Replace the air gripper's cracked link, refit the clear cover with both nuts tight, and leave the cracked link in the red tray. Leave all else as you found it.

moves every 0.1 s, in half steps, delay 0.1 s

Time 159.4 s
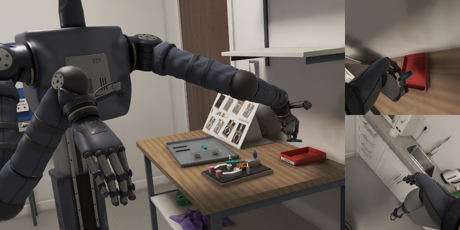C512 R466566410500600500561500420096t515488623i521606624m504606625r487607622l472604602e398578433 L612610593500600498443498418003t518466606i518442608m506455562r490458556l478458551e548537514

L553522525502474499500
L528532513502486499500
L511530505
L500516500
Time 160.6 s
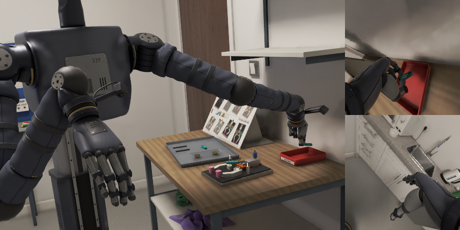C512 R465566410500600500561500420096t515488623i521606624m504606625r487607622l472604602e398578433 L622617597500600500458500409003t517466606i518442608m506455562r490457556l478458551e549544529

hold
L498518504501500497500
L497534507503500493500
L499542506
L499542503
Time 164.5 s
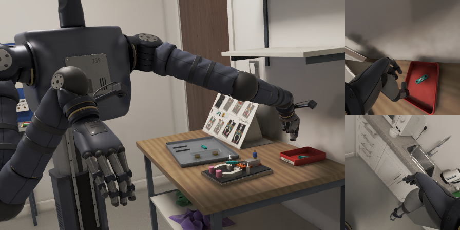C512 R465566409500600500561500420096t515488623i521606624m504606625r487607622l472604602e398578433 L612610605503600501449502414014t517474607i517432608m506457574r490460566l478461559e551538524

L402500569501526502500
L403500568501526502500
L405498567500526500500
L405498567498526501500
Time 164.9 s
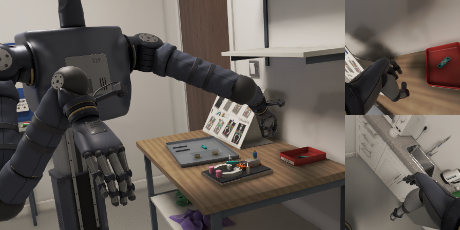C512 R466566410500600500561500420096t515488623i521606624m504606625r487607622l472604602e398578433 L591610620503600501434502425014t517474607i517432608m506457574r490460566l478461559e548547531

L403500568499526503500e483540567
L403500568501526502500e483534574
L405500567500526500500
L404500565498524501500
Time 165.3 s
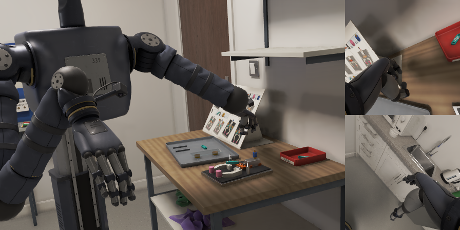C512 R465566410500600500561500420096t515488623i521606624m504606625r487607622l472604602e398578433 L572610633502600500422502437014t517474607i517432608m506457574r490460566l478461559e545554542

L402500566499524503500
L405500567499524503500e452532593
L412498562500524500500e427548585
L418498558500522500500e393570577
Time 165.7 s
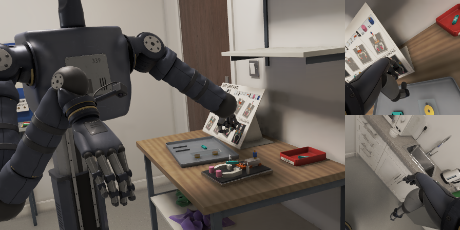C512 R465566410500600500561500420096t515488623i521606624m504606625r487607622l472604602e398578433 L549610649501600500411501454014t517474607i517432608m506457574r490460566l478461559e533564566

L417502556501522502500e360574575
L412504559501522502500e346556580
L424512551500518500500e370528568
L447528536500512500500e413512542
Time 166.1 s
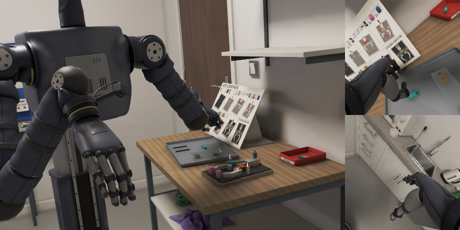C512 R466566409500600500561500420096t515488623i521606624m504606625r487607622l472604602e398578433 L534610660500600500405500469014t517474607i517432608m506457574r490460566l478461559e510574579

L472540519e446508520
L490542507e460510505
L498532501500500500500e474508501
Le490504500
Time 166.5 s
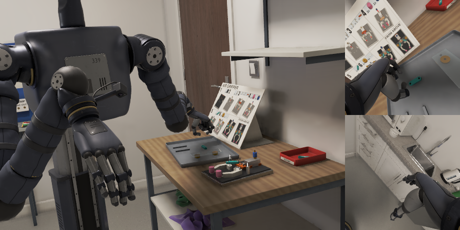C512 R466566410500600500561500420096t515488623i521606624m504606625r487607622l472604602e398578433 L526618665500600499403500474014t517474607i517432608m506457574r490460566l478461559e494577585

hold
hold
hold
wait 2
L498520497t500499500i500501500e487504495
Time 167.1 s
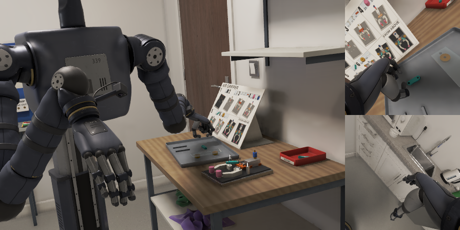C512 R466566410500600500561500420096t515488623i521606624m504606625r487607622l472604602e398578433 L526619665500600500403500474014t517474607i517432608m506457574r490460566l478461559e494577585

L497538492e472510490
L496548493e466510492
L498544497t500496500i500504500e469508497
L498536497t500496500i500505500e477504498
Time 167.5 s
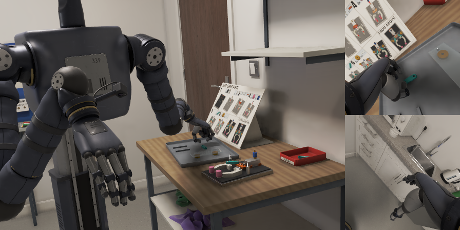C512 R465566410500600500561500420096t515488623i521606624m504606625r487607622l472604602e398578433 L525627664500600500404500474013t517473607i517433608m506457574r490460566l478461559e488579584

L499524498502500499500t500496500e484502498
L500512500i500505500
Lt500498500i500505500
L500500500t500498500i500505500
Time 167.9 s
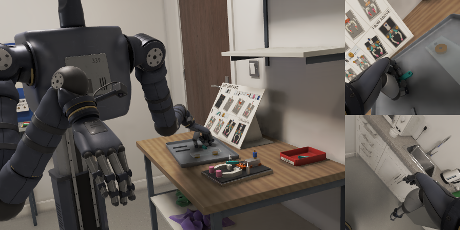C512 R465566410500600500561500420096t515488623i521606624m504606625r487607622l472604602e398578433 L525632664500600500403500474005t517468607i518439608m506457574r490460566l478461559e486579584

Lt500497500i500505500
Lt500500499i500501499
Lt501498498i501503498m500500498r500500498l501500498
Lt501495496i501505496m500500497r500500497
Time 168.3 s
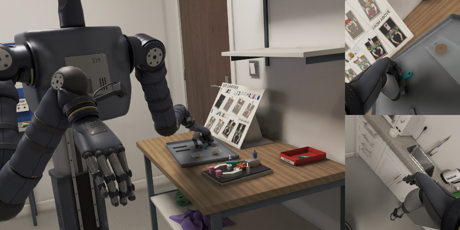C512 R465566410500600500561500420096t515488623i521606624m504606625r487607622l472604602e398578433 L525632664500600500403500474004t517468607i518442608m506457574r490460566l478461559e486579584

Li501505497m500500497l501499497
Lt500494498i501506498m500500497r500500497
Lt500495498m500500497r500500497l501500498
Li501507497m500500497r500500497l500500498
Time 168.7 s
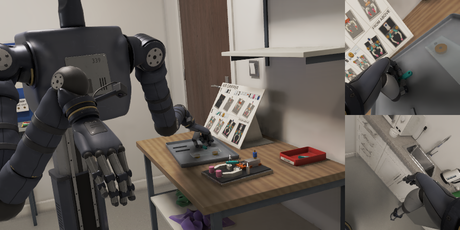C512 R465566410500600500561500420096t515488623i521606624m504606625r487607622l472604602e398578433 L525632664500600500403500474002t518467606i518442607m506457570r490460563l479460556e486579584

L500494500m500500497r500500497l500500498
L500486500e487500502
L500478500m500500497r500500497l500499498e475500505
L498474501e470500506
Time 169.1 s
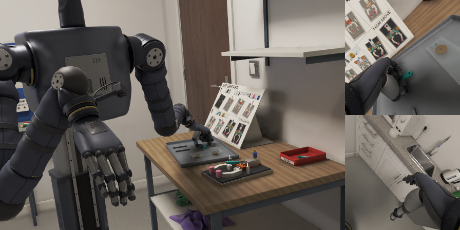C512 R466566410500600500561500420096t515488623i521606624m504606625r487607622l472604602e398578433 L526630664500600500403500474002t518467606i518442608m507457566r490460560l479460554e485579584

L500468500e471498507
L500468500m500499498r499499499l500499498e471496507
L500478500e482496505
hold
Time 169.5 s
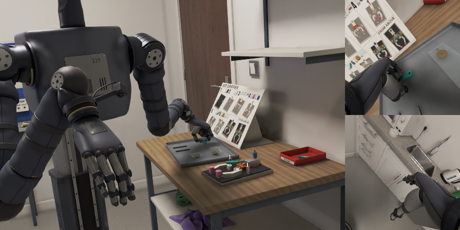C512 R465566410500600500561500420096t515488623i521606624m504606625r487607622l472604602e398578433 L525624664500600500404500474003t518467606i518442608m507456564r490460557l479459552e479579586

Lm500499500r500499499
hold
L500496500
L500476500r500498499e478496507
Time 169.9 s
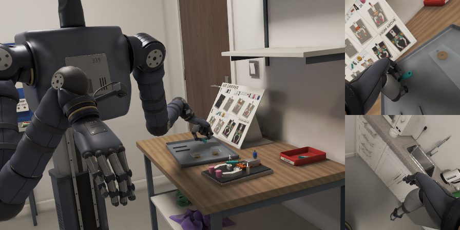C512 R466566410500600500561500420096t515488623i521606624m504606625r487607622l472604602e398578433 L525623664500600500404500474003t518467606i518442608m507455563r490458556l478458551e478578586

L501452497e471494510
L506440477500506500500
L515442451500512500500
L526464420498520501500e503522462
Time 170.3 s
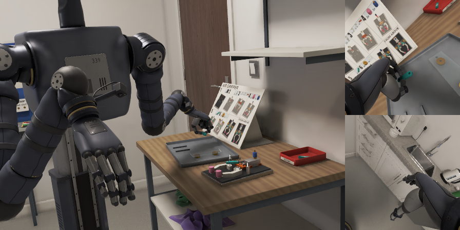C512 R465566410500600500561500420096t515488623i521606624m504606625r487607622l472604602e398578433 L526613661500600501403500477003t518467606i518442608m507455563r490457556l478458551e474578587

L534486400498526501500e509528446
L536500389499528498500e505530439
L536502389499528498500e499526441
L536502389498528501500e499522445
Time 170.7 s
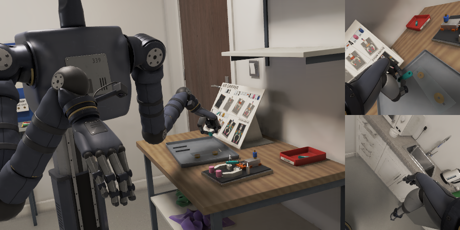C512 R466566410500600500561500420096t515488623i521606624m504606625r487607622l472604602e398578433 L533610639500600501400500495003t518467606i518442608m507455563r490457556l478458551e474583576

L536500389498528501500e500518447
L535502387497528499500e499516448
L536502389497528499500e495512453
L536500389500530500500e489508462
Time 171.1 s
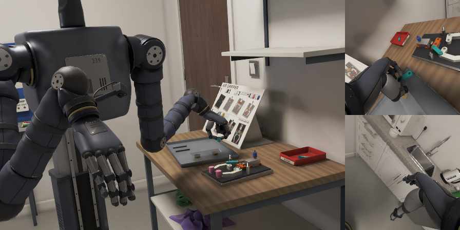C512 R465566410500600500561500420096t515488623i521606624m504606625r487607622l472604602e398578433 L541610615500600500401500516003t518467606i518442608m507455563r490457556l478458551e473588564

L536500389500530500500e491506462
L536502389497528499500e501506458
L536500389497528499500e506506459
L535500392500528500500e509506463
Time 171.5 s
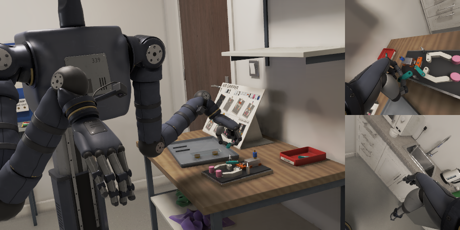C512 R465566410500600500561500420096t515488623i521606624m504606625r487607622l472604602e398578433 L549610587500600500408500539003t518467606i518442608m507455563r490457556l478458551e473590553

L533500398500526500500
L526500420497520499500e501502487
L518500444497514499500e491498508
L508500473e491498511
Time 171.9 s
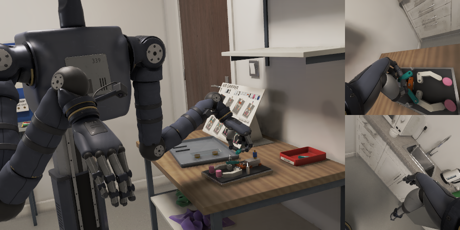C512 R465566409500600500561500420096t515488623i521606624m504606625r487607622l472604602e398578433 L555610569500600500415500553003t518467606i518442608m507455563r490457556l478458551e473590550

hold
L500500500500500500500
hold
hold
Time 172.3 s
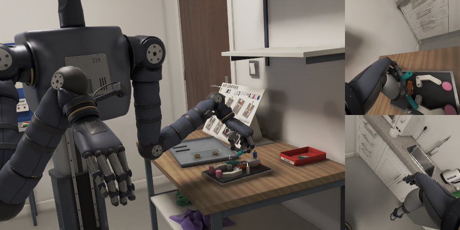C512 R465566410500600500561500420096t515488623i521606624m504606625r487607622l472604602e398578433 L555610568500600500416500554003t518467606i518442608m507455563r490457556l478458551e472590551

hold
hold
L498518501497498495500e481498503
L498536501493496493500e462496509
L497538502494496494500e466496511
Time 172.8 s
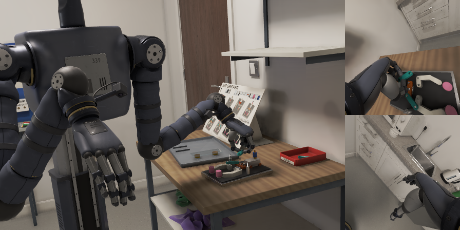C512 R466566410500600500561500420096t515488623i521606624m504606625r487607622l472604602e398578433 L555611569501600499415502553003t518467606i518442608m507455563r490457556l478458551e471590551

L498530501e475496510
L500528500499498498500e482496510
L500524500e485496510
L500514500
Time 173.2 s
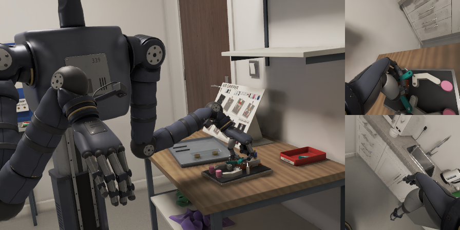C512 R465566410500600500561500420096t515488623i521606624m504606625r487607622l472604602e398578433 L555619569504600497414505551003t518467606i518442608m507455563r490457556l478458551e465589553

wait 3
L500500500
hold
hold
L499502498500502500500e495498511
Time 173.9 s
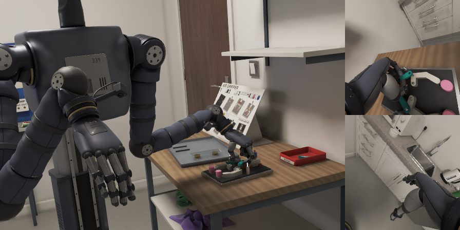C512 R465566410500600500561500420096t515488623i521606624m504606625r487607622l472604602e398578433 L555620569504600496414505551003t518467606i518442608m507455563r490457556l478458551e464589554

L499506498500504500500e491496518
L498506501e489496519
L500506500e490496517
L500506500e490496517
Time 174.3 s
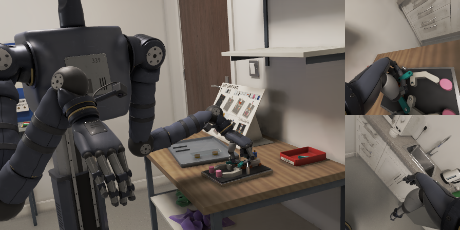C512 R465566410500600500561500420096t515488623i521606624m504606625r487607622l472604602e398578433 L555622569504600496415505552003t518467606i518442608m507455563r490457556l478458551e462588558

L500504500e491494516
Lt500495498i502507495e494496509
hold
hold
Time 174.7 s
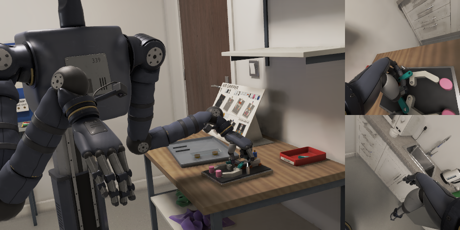C512 R465566410500600500561500420096t515488623i521606624m504606625r487607622l472604602e398578433 L555622569504600496415505552003t518467606i519442608m507455563r490457556l478458551e461587560

hold
hold
L500504500e496498508
L500508500e493496514
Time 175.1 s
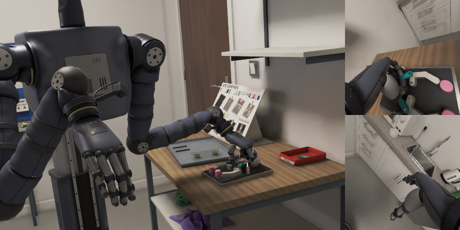C512 R465566410500600500561500420096t515488623i521606624m504606625r487607622l472604602e398578433 L555622569504600496415505552003t518467606i519442607m507455563r490457556l478458551e461587560

L500508500e491494516
L500508500e491494516
hold
hold
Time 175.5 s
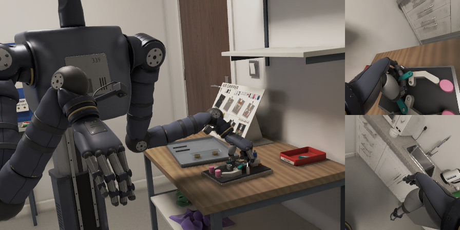C512 R465566410500600500561500420096t515488623i521606624m504606625r487607622l472604602e398578433 L555624569504600496415505552003t518467606i519442607m507455563r490457556l478458551e459586564

hold
Lt500498499i500504498
Lt500500499i500501500
Lt500502500i500499500
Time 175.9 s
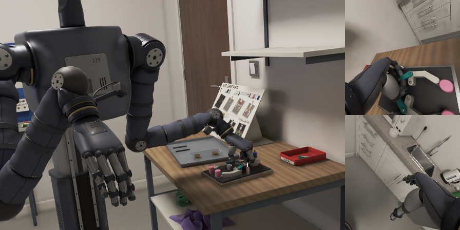C512 R465566410500600500561500420096t515488623i521606624m504606625r487607622l472604602e398578433 L555624569504600496415505552003t518467606i519442608m507455563r490457556l478458551e459586564

Lt500503501i500497500
Lt500504500i500496499
Lt500504500i500496500
Lt500501500i499496500m500501504r500501502l500501501
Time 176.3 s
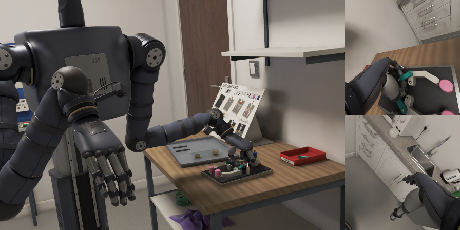C512 R465566410500600500561500420096t515488623i521606624m504606625r487607622l472604602e398578433 L555624569504600496415505552008t518470607i519439607m507455563r490457556l478458551e459586564

Lm500502507r500502506l500502505
Lm500502508r500502504l500501504
Lm500500506r500502506l501501506
Lm500499504r500501505
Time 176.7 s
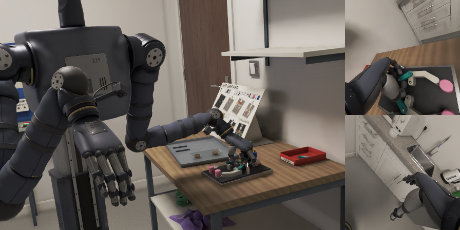C512 R465566410500600500561500420096t515488623i521606624m504606625r487607622l472604602e398578433 L555624569504600496415505552010t518471607i518435607m507457570r490459560l478460554e459586564

Lr500501505l501501504
L500496500r500500502l500500502
L500488500m500500501r500500501l500500501e496496515
L500480500e492492524
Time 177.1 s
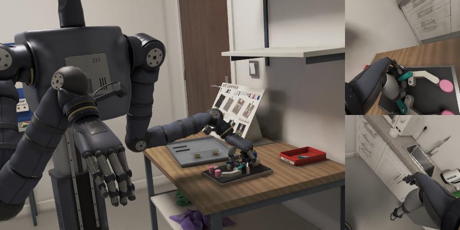C512 R465566410500600500561500420096t515488623i521606624m504606625r487607622l472604602e398578433 L555624568504600496415505552010t518471607i518435607m507456574r490460566l479461559e459585565

L498476501e494490526
L498466501e493486536
L499454498e492482549
L499448498e498484540
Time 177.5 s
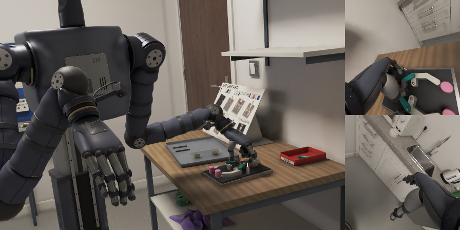C512 R465566410500600500561500420096t515488623i521606624m504606625r487607622l472604602e398578433 L555617569504600497415505552010t518471607i518435607m507456574r490460566l479461559e458582573

L500454500
L500468500
L500486500
L500496500
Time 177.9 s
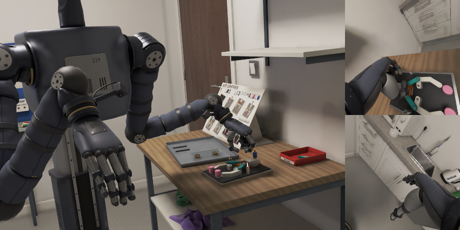C512 R465566410500600500561500420096t515488623i521606624m504606625r487607622l472604602e398578433 L555609568504600497415505552010t518471607i518435607m507456574r490460566l479461559e458581576

hold
L500500500
Lt500501501i499499503m500500501
Lt500507508i499491511m499499511
Lt501521516i501475517m498486534
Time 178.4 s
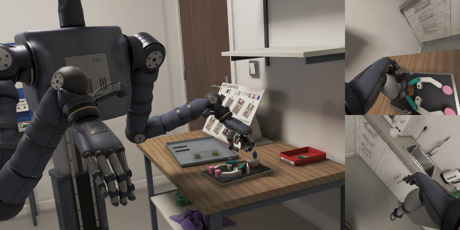C512 R465566410500600500561500420096t515488623i521606624m504606625r487607622l472604602e398578433 L555609568504600496415505552012t518472608i517434610m506456575r490460566l479461559e458581576

Lt499530516i505466513m499464546
Lt498532507i505472504m501443536
Li505486499m502452516
Lt498510498i503496499m501472502
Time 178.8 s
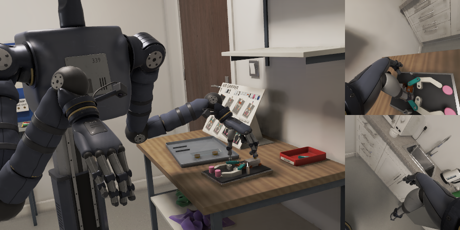C512 R465566410500600500561500420096t515488623i521606624m504606625r487607622l472604602e398578433 L555609568504600496415505552093t516508624i522397625m506403626r490460566l479461559e458581576

Lt499504499
hold
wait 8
L500496500
L496482501
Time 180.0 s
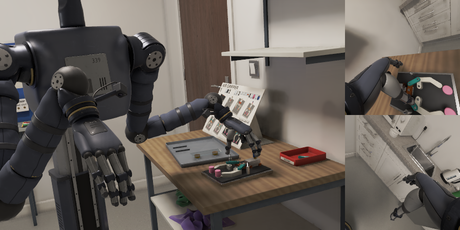C512 R465566410500600500561500420096t515488623i521606624m504606625r487607622l472604602e398578433 L555609568504600496415505552096t515512623i524395624m506394625r490460566l479461559e458581576

L488468503500502500500t500491501i500504501m500505500
L460476512500508500500t500485501i500512501m500512500
L429492519500516500500t500491501i500513500m500512500e429456541
L404502526501520502500t500493500i500509499m500505500e397416569
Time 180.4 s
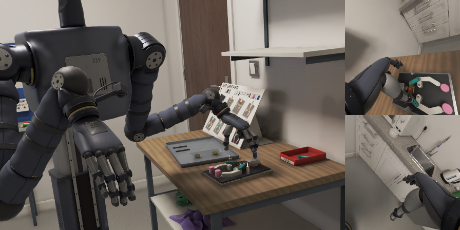C512 R466566409500600500561500420096t515488623i521606624m504606625r487607622l472604602e398578433 L549604570504600496417505556083t515501624i524404626m506402625r490460566l479461559e451576581

L392502529501522502500m500505500e388386578
L388504530500522500500t500493500i500501500m500503500e393368567
L389506532498522501500t500499500m500503500e408362553
L393504541499524503500e425390522
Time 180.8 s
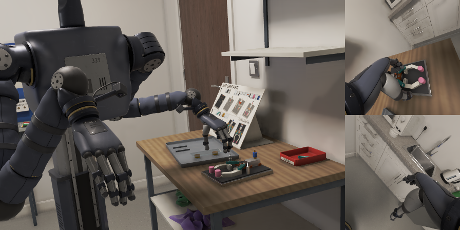C512 R465566410500600500561500420096t515488623i521606624m504606625r487607622l472604602e398578433 L526605577503600497427504569071t515495624i524410625m506408625r490460566l479461559e428549596

L402506554501526502500m500501500e445442486
L432506575501532502500e481484493
L470508595501534502500e523500523
L514508604502532503500e561504555
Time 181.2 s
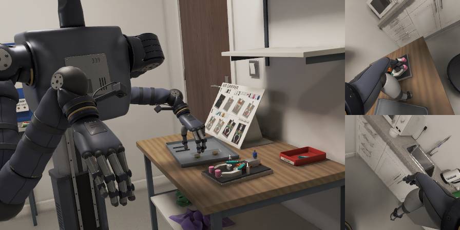C512 R465566409500600500561500420096t515488623i521606624m504606625r487607622l472604602e398578433 L509605588502600498441503581072t515497624i524410625m506409625r490460566l479461559e421542595

L549508602502528503500e589518563
L568506597504526502500e605548548
L573504593503524501500e616566528
L573502591503522501500e625556524
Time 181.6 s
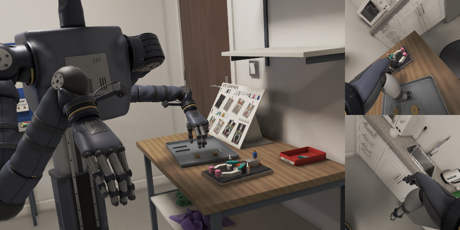C512 R466566410500600500561500420096t515488623i521606624m504606625r487607622l472604602e398578433 L518607612501600499462502592072t515497624i524410625m506409625r490460566l479461559e444550606

L571504587503520501500e622518534
L562512574504518502500e604492536
L546520558504514502500
L527528533503508501500
